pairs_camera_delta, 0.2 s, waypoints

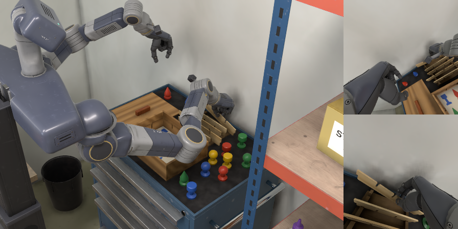R 194 -3 1759, -1 70 72, 84 -39 38, 0, tips 15 40 124, 24 55 125, 6 55 126, -10 41 57, -22 41 52. L -38 -220 1662, 0 81 58, -76 38 -53, 24, tips 15 -20 124, 15 -74 125, 6 -43 74, -10 -40 66, -22 -39 60. Base. Camera 1090, 0 -81 -58

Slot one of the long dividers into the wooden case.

R: position x=-2 y=+0 z=-2 rotation rx=+0.5 ry=-3.2 rz=-1.6 thumb thumb_x=+1 thumb_y=+13 thumb_z=-5 index index_x=-1 index_y=-6 index_z=-2 middle middle_x=+0 middle_y=-7 middle_z=-3 ring ring_x=-1 ring_y=+1 ring_z=-1 little little_x=+0 little_y=+0 little_z=+0 | L: position x=+0 y=+0 z=+0 rotation rx=+0.0 ry=-0.1 rz=+0.1 grip=+1 thumb thumb_x=+0 thumb_y=+0 thumb_z=+1 index index_x=+0 index_y=+0 index_z=+0 middle middle_x=+0 middle_y=+0 middle_z=-1 ring ring_x=+0 ring_y=+0 ring_z=+0 little little_x=+0 little_y=+0 little_z=+0 | base forward=+0 left=+0 turn_left=+0.0
